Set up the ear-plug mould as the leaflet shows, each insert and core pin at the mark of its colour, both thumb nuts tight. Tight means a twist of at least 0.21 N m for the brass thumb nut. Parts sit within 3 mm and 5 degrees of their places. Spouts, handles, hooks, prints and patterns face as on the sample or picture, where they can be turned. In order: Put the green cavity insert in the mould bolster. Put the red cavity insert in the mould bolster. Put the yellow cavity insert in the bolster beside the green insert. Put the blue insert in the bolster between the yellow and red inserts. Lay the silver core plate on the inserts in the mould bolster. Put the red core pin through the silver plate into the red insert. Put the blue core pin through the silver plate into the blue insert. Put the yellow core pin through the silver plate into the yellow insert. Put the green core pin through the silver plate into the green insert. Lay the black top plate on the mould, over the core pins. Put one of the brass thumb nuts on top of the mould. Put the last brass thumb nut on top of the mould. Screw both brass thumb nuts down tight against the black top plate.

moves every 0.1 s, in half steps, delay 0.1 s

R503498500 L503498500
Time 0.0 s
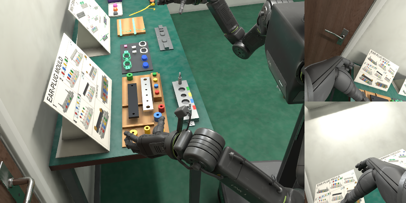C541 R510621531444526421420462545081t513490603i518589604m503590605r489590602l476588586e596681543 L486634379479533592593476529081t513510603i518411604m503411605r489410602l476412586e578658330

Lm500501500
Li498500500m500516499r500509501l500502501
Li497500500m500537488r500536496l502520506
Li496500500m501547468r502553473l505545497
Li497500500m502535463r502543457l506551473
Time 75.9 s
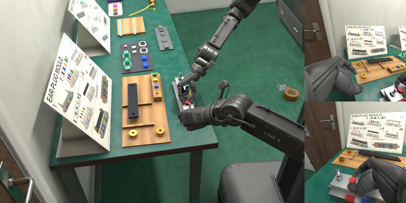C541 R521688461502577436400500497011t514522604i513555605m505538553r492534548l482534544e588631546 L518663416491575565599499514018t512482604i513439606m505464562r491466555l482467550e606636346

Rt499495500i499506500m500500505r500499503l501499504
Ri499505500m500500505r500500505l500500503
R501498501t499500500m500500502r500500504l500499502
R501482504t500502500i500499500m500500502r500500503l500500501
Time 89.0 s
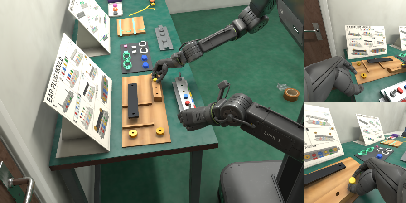C541 R491690504448577462440500580008t513523604i513552606m506536562r492534556l482532550e596642532 L518663416491575565599499514018t512482604i513439606m505464562r491466555l482467550e606636346

Rt500500499i501497499
Rt500505498i501493497m500500499r500500499l500501499
Rt501511497i502489496m500500497r500500497l501500498
Rt502515496i502487495l501500498
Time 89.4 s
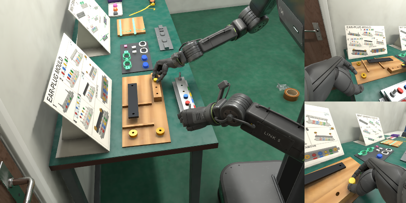C541 R491690504448577462440500580007t513523604i513550605m506537561r492534554l482533549e596642532 L518663416491575565599499514018t512482604i513439606m505464562r491466555l482467550e606636346

Rm500500497l501500498
R501490499m500500497r500500498l501500498
R500476500r500500498l500500498
R503458500m500500497r500500498l500500498e496488518
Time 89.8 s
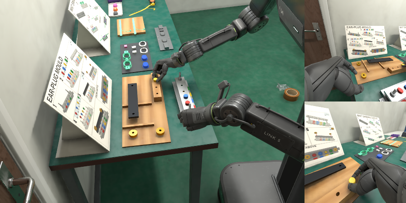C541 R491689504448577462440499580006t513524604i514550605m506537558r492534552l483533547e596641532 L518663416491575565599499514018t512482604i513439606m505464562r491466555l482467550e606636346

R503444500e495486526
R517444488500492500500m500500497r500500498l500500498
R538456472500480500500
R560474455500470500500
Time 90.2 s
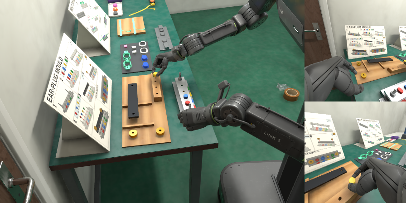C541 R493680503450577460437499578006t513524604i514550605m506537554r492534550l482533545e597639537 L518663416491575565599499514018t512482604i513439606m505464562r491466555l482467550e606636346

R574486443500462500500m500501498r500501498l500501499
R578494439500458500500
R581498436499456499500e529468542
R578498436497456500500e522468541
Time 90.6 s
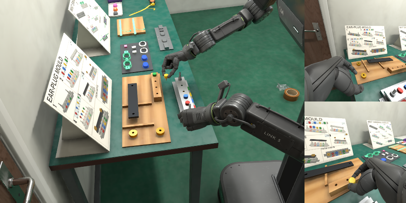C541 R506679492460577450421499562007t513524604i514550605m506538553r492535548l482534544e603635543 L518663416491575565599499514018t512482604i513439606m505464562r491466555l482467550e606636346

R579500438499456499500
R568508446500462500500r499501499l500501499
R549520461500472500500
R528524480
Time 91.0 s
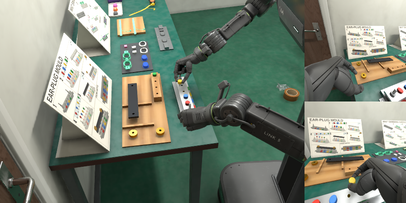C541 R518680483472577443410499543007t513524604i514550605m506538552r491535547l482535543e606631548 L518663416491575565599499514018t512482604i513439606m505464562r491466555l482467550e606636346

R514516491499492499500
hold
hold
R501500499
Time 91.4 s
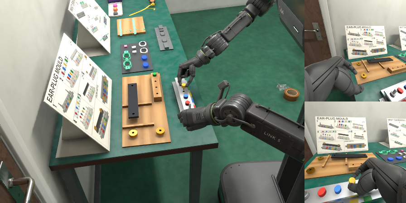C541 R519682482475577441408500540007t513524604i514550605m506538552r491536547l482535543e606631548 L518663416491575565599499514018t512482604i513439606m505464562r491466555l482467550e606636346

hold
hold
R503506500499500501500
R503512500
R503520500
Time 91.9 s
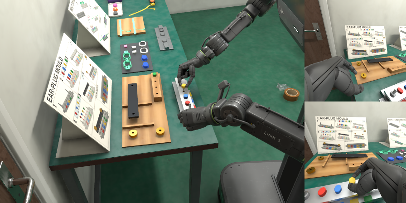C541 R519683482475577441408500540007t513524604i514550605m506538552r491536547l482535543e607632547 L518663416491575565599499514018t512482604i513439606m505464562r491466555l482467550e606636346

R503522500
R503522500
R503520500
hold
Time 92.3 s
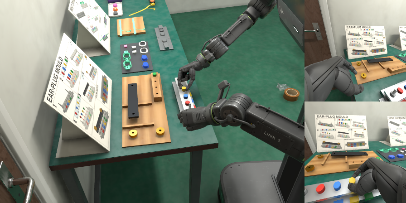C541 R519687482474576441408500540007t513524604i514550605m506538552r491536547l482535543e607633545 L518663416491575565599499514018t512482604i513439606m505464562r491466555l482467550e606636346

hold
hold
R501500501
hold
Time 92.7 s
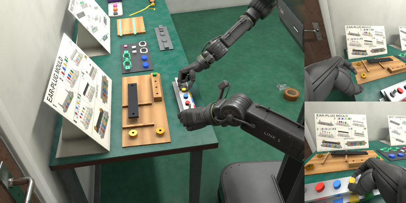C541 R519688482474576441408500540007t513524604i514550605m506538552r491536547l482535543e607634545 L518663416491575565599499514018t512482604i513439606m505464562r491466555l482467550e606636346

hold
hold
Rt502511497i501491497
Rt501504499i501497499
Rt500499500i500501500
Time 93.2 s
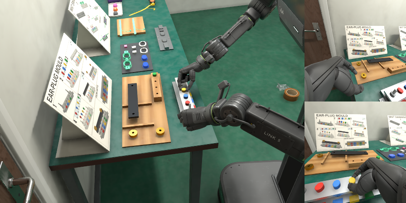C541 R519688482474576441408500540007t513524604i513550605m506538552r491536547l482535543e607634545 L518663416491575565599499514018t512482604i513439606m505464562r491466555l482467550e606636346

Ri500501500
Rt500498500i500501500
Rt500497500i500502500
Rt500495500i500506500m500500501r500500501l500500501
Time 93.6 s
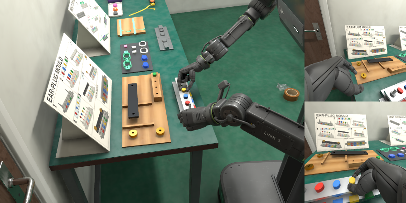C541 R519688482474576441408500540010t513522604i513552606m506538552r491536547l482535543e607634545 L518663416491575565599499514018t512482604i513439606m505464562r491466555l482467550e606636346

Rt499497500i499506500m500499505r500498503l501498502
Rt499499500m500499507r500499505l500498504
Rt500501500m500499506r500499503l500499503
R503496500m499500505r500500502l500500502
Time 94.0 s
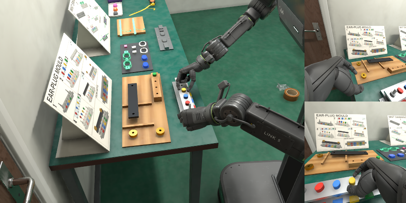C541 R519688482474576441408500540016t513519604i513558606m506537558r491534551l482533546e607634545 L518663416491575565599499514018t512482604i513439606m505464562r491466555l482467550e606636346

R503482503m499500502r500500502l501500501
R503464508501500501500m500500502l501500501
R498442528504496501500r500500502l500500501
R488430547508490500500r500500502l500500501e467434569
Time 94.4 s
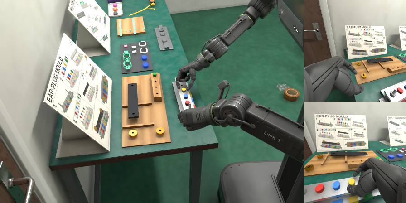C541 R519684483474577441408500540015t513520604i513559606m505536561r491534553l482533548e607631548 L518663416491575565599499514018t512482604i513439606m505464562r491466555l482467550e606636346

R466438570517482497500l500500501
R444454582524476495500r500500502l501500501
R428472592528472494500l501500501
R420482595531470494500l500500501
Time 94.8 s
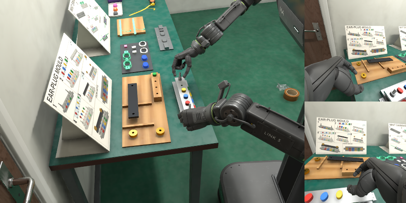C541 R513675494482583447405498530015t513520604i513559606m506536562r491534555l482533549e596617560 L518663416491575565599499514018t512482604i513439606m505464562r491466555l482467550e606636346

R420490598531470494500l500500501
R421496596531470494500
R423504595530470495500
R425508589530472495500
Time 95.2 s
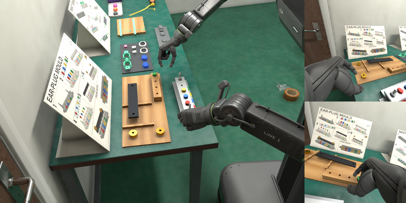C541 R500675511494592460401498512015t513520604i513559606m506536562r491534556l482533550e584606563 L518663416491575565599499514018t512482604i513439606m505464562r491466555l482467550e606636346

R438512573525478497500
R454510550518484498500
R475506529511490500500
R490502513
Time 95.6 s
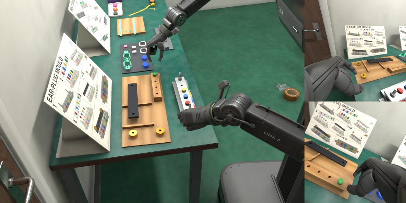C541 R490677523500596472400499499015t513520604i513559606m506536562r491534556l482533550e576604561 L518663416491575565599499514018t512482604i513439606m505464562r491466555l482467550e606636346

hold
hold
hold
R503508489t500499500i500501499
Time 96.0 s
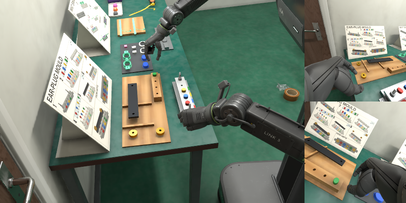C541 R489677524500597474400499497015t513520604i513559606m506536562r491534556l482533550e576604561 L518663416491575565599499514018t512482604i513439606m505464562r491466555l482467550e606636346

R502518477
R502532463501500499500i500501500
R503542453t500499500
R503546453
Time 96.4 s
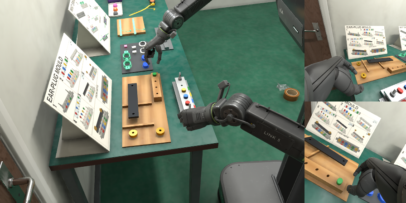C541 R489682520501597474400500497016t513519604i513560605m506536562r491534556l482533550e574608559 L518663416491575565599499514018t512482604i513439606m505464562r491466555l482467550e606636346

R504544462
R502538474
R504530484
R504520493
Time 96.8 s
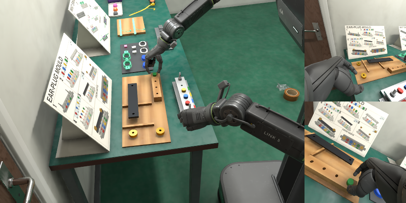C541 R489689514501597474400500497017t513519604i513560605m506536562r491534556l482533550e573613555 L518663416491575565599499514018t512482604i513439606m505464562r491466555l482467550e606636346

hold
hold
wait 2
Rt500504500i500495500
hold
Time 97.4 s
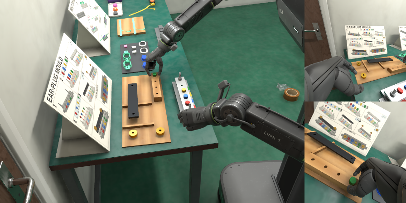C541 R489691514501597474400500497017t513519604i513560605m506536562r491534556l482533550e573614554 L518663416491575565599499514018t512482604i513439606m505464562r491466555l482467550e606636346

Rt500504500i500495500
Rt500504500i500495500
Ri500495500
Rt500503500i501494500
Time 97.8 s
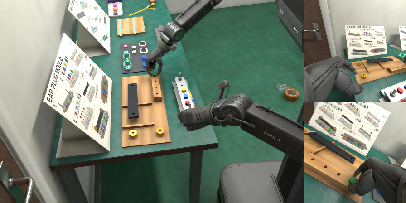C541 R489690514501597474400500497009t513524604i513554606m506536562r491534556l482533550e573614554 L518663416491575565599499514018t512482604i513439606m505464562r491466555l482467550e606636346

Ri501496499
Rt501507498i502491497m500500499r500500498l500500499
Rt501512496i502486494m500500497l501500498
Rt501513496r500500497
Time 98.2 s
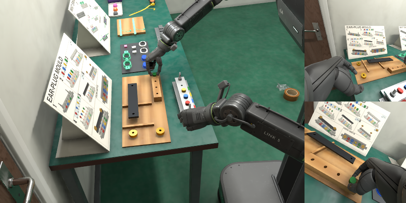C541 R489690514501597474400500497009t513524604i513553606m506536561r491534554l482533549e573614554 L518663416491575565599499514018t512482604i513439606m505464562r491466555l482467550e606636346

R501488499m500500497l501500498
R503470500m500500497r500500498l501500498
R501448499r500500498
R504430499500498500500m500500497r500500498l500500498e502462524
